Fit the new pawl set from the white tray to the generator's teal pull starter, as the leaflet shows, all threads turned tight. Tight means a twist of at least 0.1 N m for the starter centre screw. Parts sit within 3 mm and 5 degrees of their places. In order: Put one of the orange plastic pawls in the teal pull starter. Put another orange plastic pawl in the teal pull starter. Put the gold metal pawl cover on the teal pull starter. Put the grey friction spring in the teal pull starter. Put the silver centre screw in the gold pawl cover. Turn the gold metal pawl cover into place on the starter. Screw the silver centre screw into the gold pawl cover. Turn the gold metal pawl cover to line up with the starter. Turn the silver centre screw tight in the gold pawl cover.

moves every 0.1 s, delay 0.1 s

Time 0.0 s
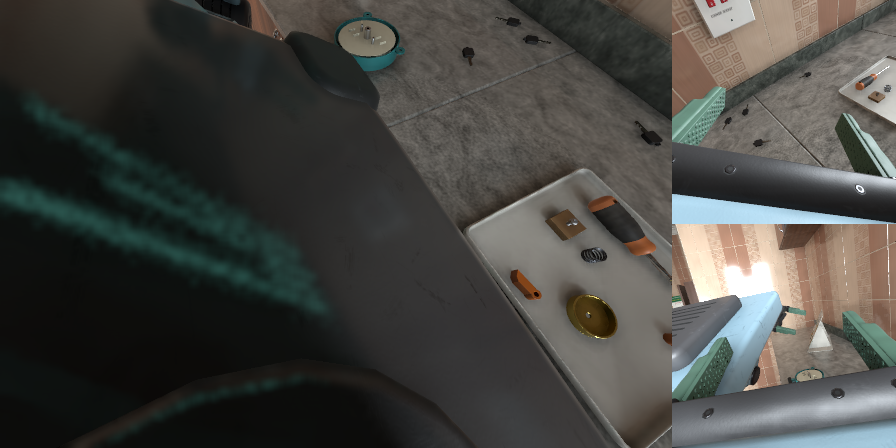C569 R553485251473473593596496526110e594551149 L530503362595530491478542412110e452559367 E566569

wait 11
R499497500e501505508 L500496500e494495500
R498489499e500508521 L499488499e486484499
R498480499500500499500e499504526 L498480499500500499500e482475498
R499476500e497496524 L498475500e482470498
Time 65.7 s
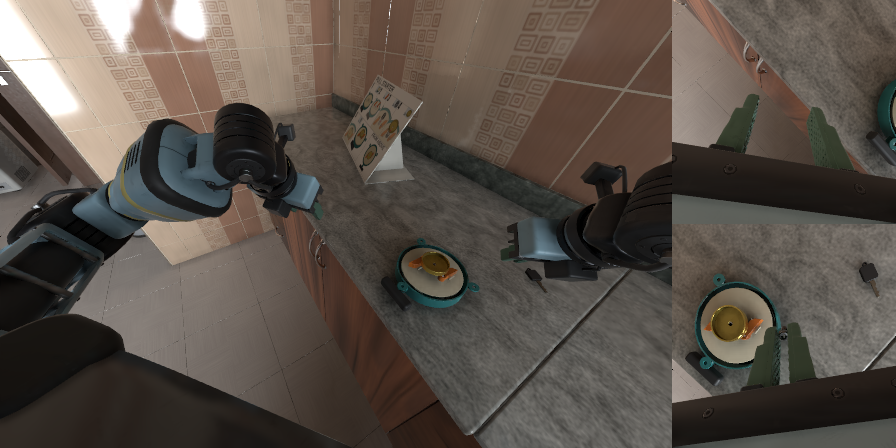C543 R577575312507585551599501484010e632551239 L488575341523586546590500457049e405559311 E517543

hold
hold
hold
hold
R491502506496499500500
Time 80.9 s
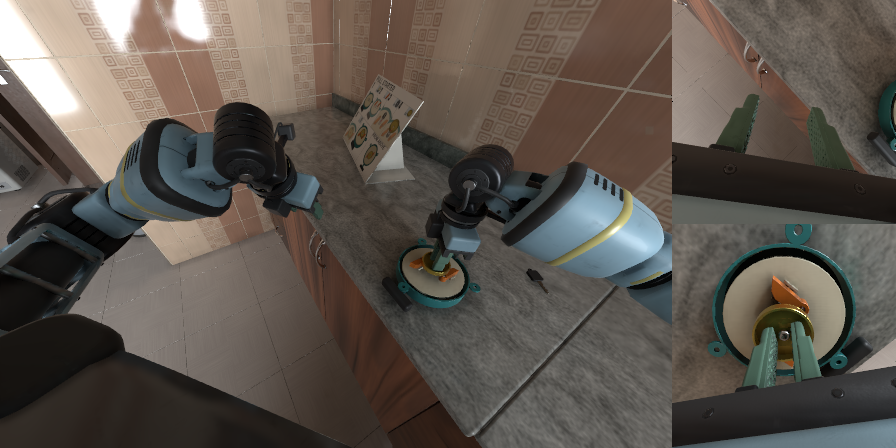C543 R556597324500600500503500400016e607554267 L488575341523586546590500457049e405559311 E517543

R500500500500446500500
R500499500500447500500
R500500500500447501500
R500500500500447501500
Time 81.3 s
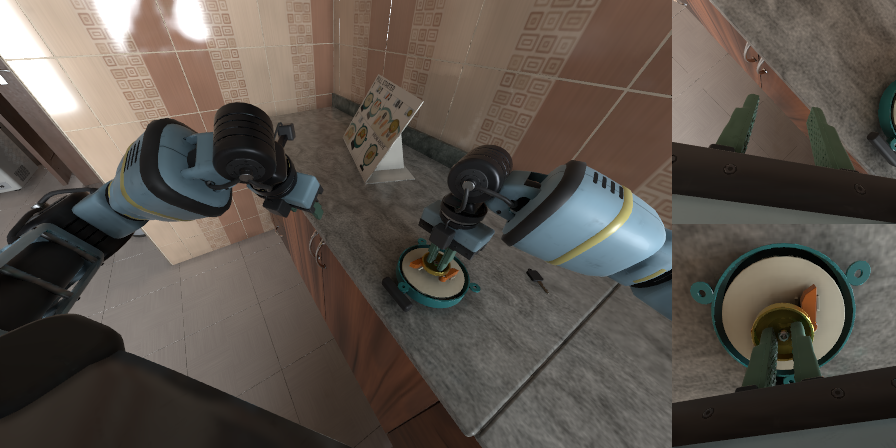C543 R556597324501600500574499432016e607553267 L488575341523586546590500457049e405559311 E517543

R500500500500447500500
R500500500500447500500
R500500500500447501500
R500500500500447501500
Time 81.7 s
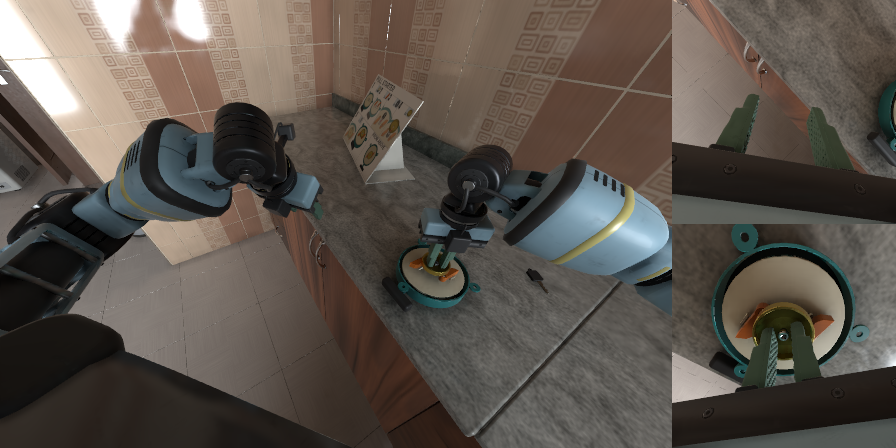C543 R556597324501600500600499504016e607552267 L488575341523586546590500457049e405559311 E517543

R500500500500447500500
R500500500500446500500
R500500500500446500500
R500500500500447501500
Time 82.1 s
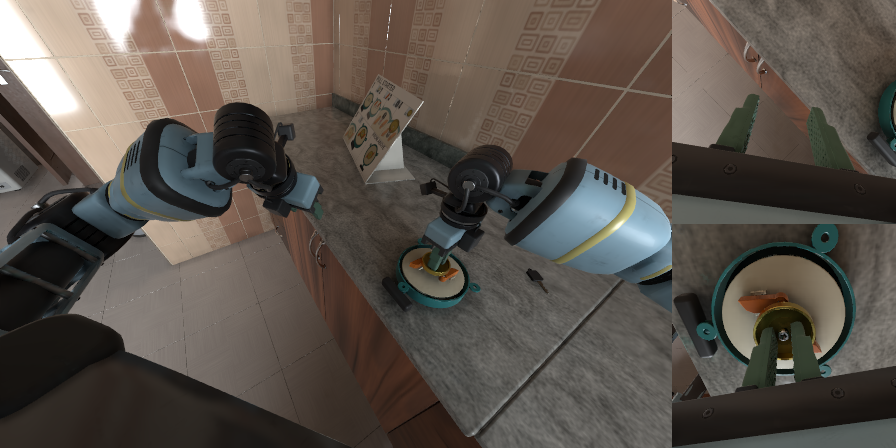C543 R556597324501600500567499574016e607551267 L488575341523586546590500457049e405559311 E517543

R500500500500447501500
R500500500500447500500
R500500500500447500500
R499500500500446501500
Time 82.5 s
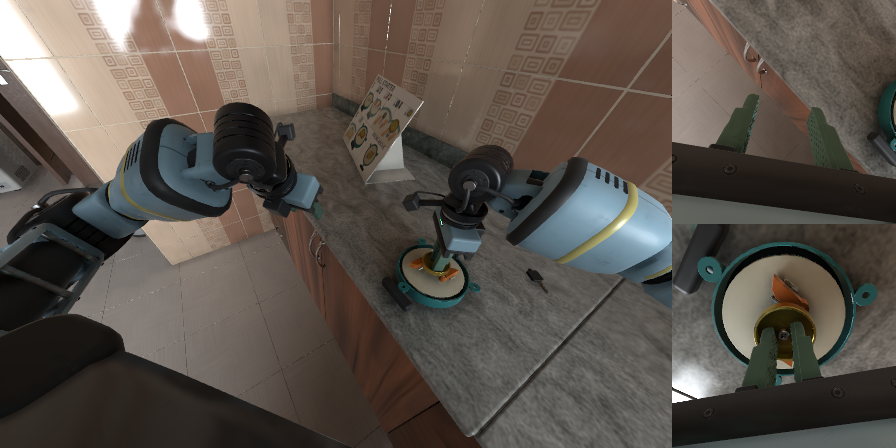C543 R556597324501600500494500600016e607550267 L488575341523586546590500457049e405559311 E517543

R500500500500446501500
R500500500500447500500e500493501
R500500500500447500500
R500500500500447500500
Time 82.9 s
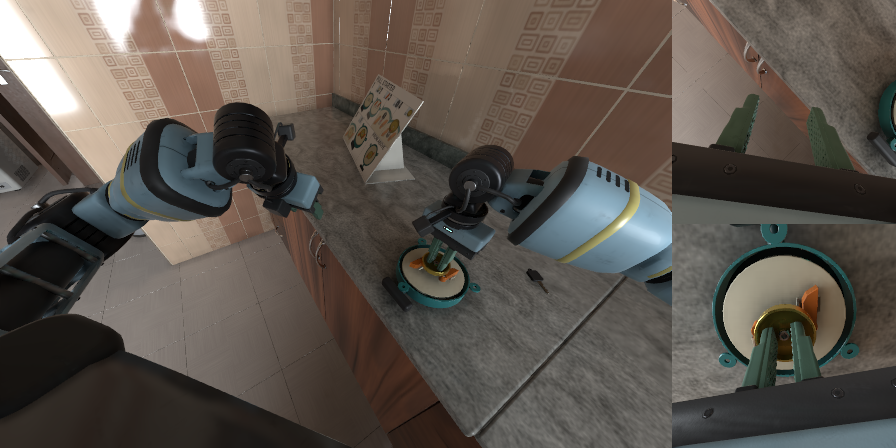C543 R556597324501600500425500566016e608548267 L488575340523586546590500457049e405559311 E517543

R500500500500447500500
R500500500500446500500
R500500500500446500500
R500500500500455500500
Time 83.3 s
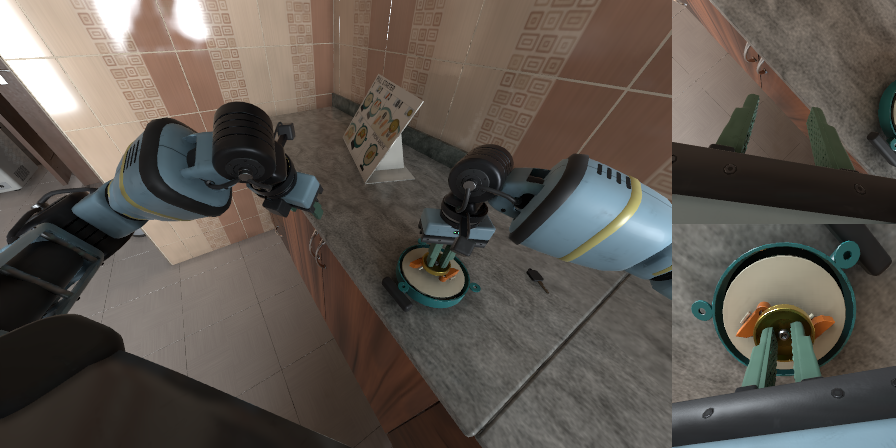C543 R556597324501600500400501492016e608548267 L488575340523586546590500457049e405559311 E517543

R500500500500476500500
R500500500499493500500
hold
R500500501500500500500
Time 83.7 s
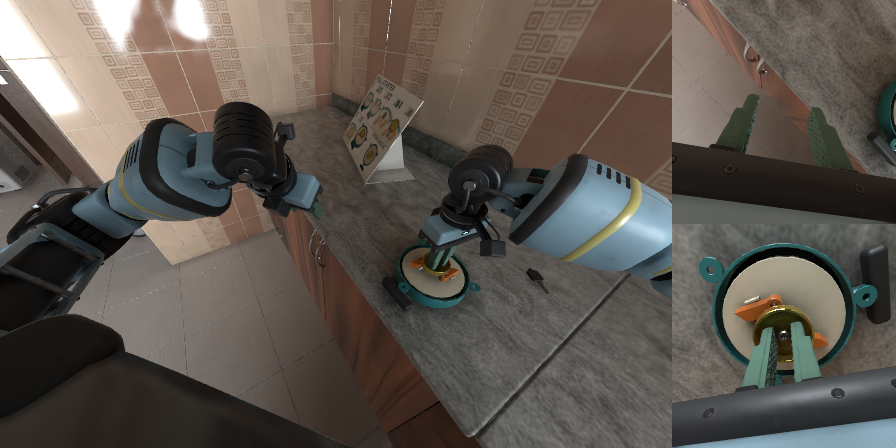C543 R556597324501600500408500462016e607548267 L488575340523586546590500457049e405559311 E517543

hold
R500500500
hold
hold
R500500499
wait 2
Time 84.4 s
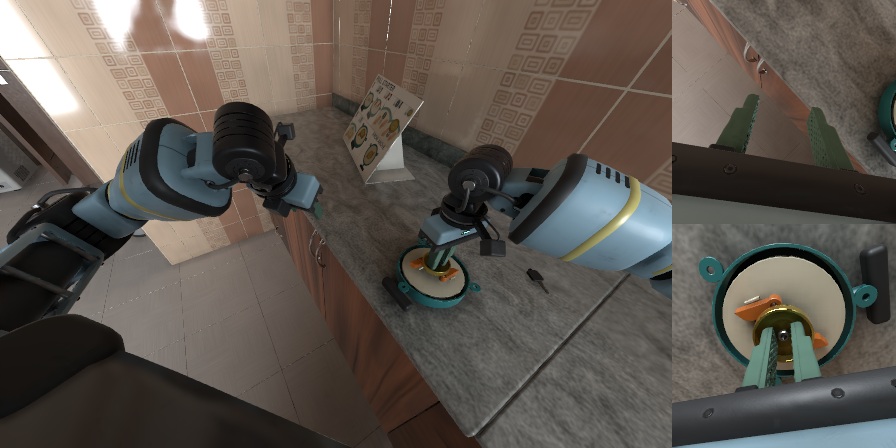C543 R556597324501600500408501462016e608548267 L488575340523586546590500457049e405559311 E517543

hold
R500500500500500500484
hold
hold
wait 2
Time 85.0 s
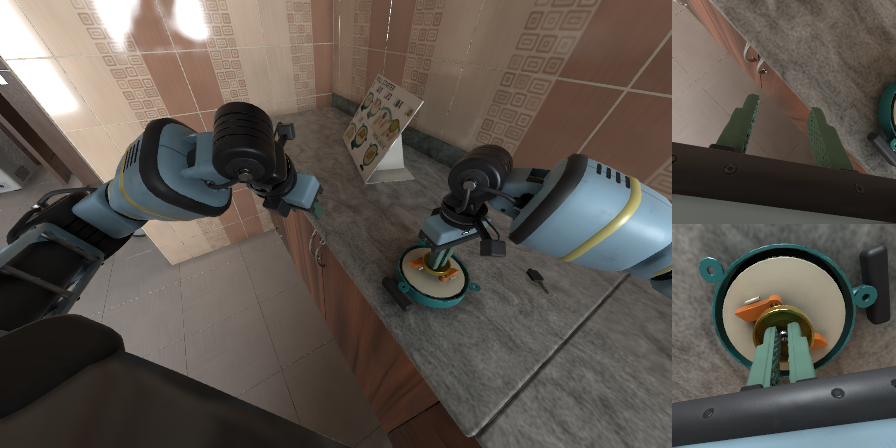C543 R556597324501600500408501462010e608548267 L488575340523586546590500457049e405559311 E517543

hold
R500501500500522500500
R500501500500544500500
R500501500500552500500
R500501500500553499500
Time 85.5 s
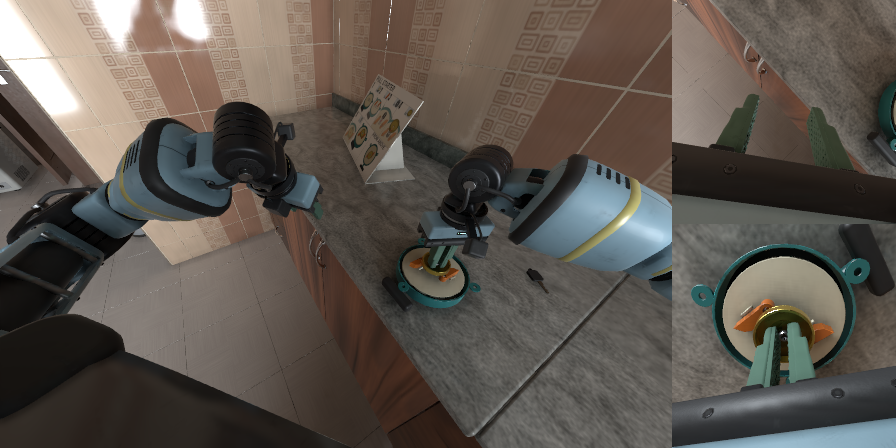C543 R556597324500600500401500512009e608548267 L488575340523586546590500457049e405559311 E517543

R500501500500553499500
R500501500500553500500
R500501500500553500500
R500501500500554500500
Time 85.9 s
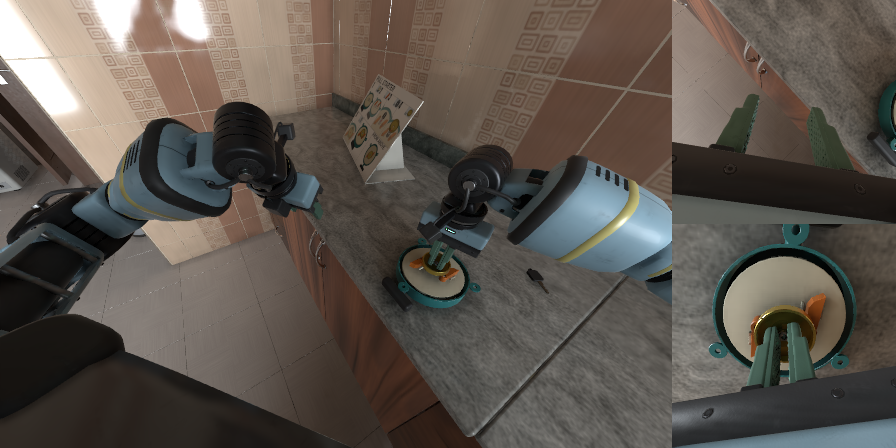C543 R556597324500600500438500579010e607549267 L488575340523586546590500457049e405559311 E517543

R501502500500553499500
R501502500500553499500
R501502500500553499500
R501502500500553500500e500500500
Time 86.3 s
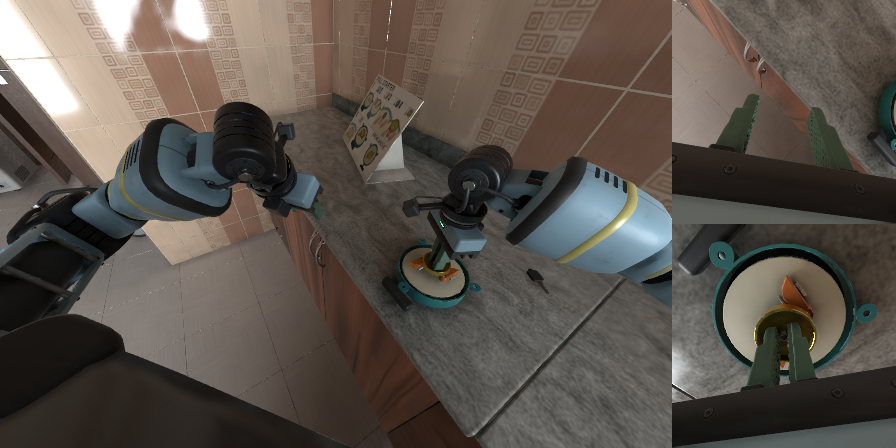C543 R556597324500600500513500599009e607550267 L488575340523586546590500457049e405559311 E517543

R501502499500554500500
R501502499500554499500
R501502499499553499500
R500502499499553499500
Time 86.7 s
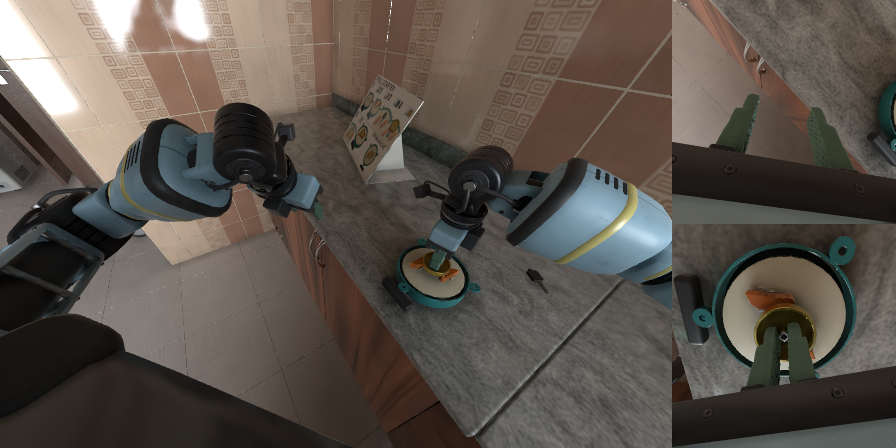C543 R556597324500600500580500560009e607551267 L488575341523586546590500457049e405559311 E517543

R500502499500553499500
R500502499500553499500
R500502499500553500500
R500502499500553500500
